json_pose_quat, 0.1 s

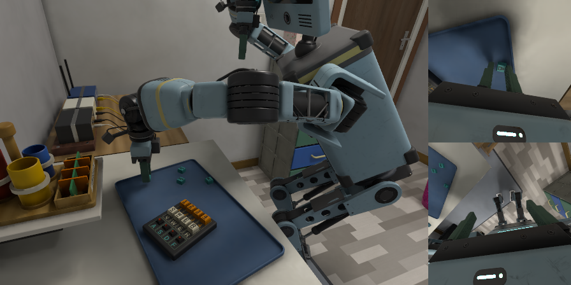R 364 36 325, 0 0 -100, 0 -100 0, 110. L 606 362 27, 0 1 -100, 26 -97 -1, 25. Base. Camera 341 932 467, 11 -87 -48, -99 -14 2
{"right": {"position": [0.364, 0.036, 0.325], "rotation": [0.000, 1.000, 0.000, 0.000], "gripper": 0.110}, "left": {"position": [0.606, 0.362, 0.027], "rotation": [0.007, -0.992, -0.129, -0.001], "gripper": 0.025}, "base": [0.000, 0.000, 0.000]}

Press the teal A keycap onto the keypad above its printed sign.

{"left": {"position": [0.605, 0.366, 0.027]}}
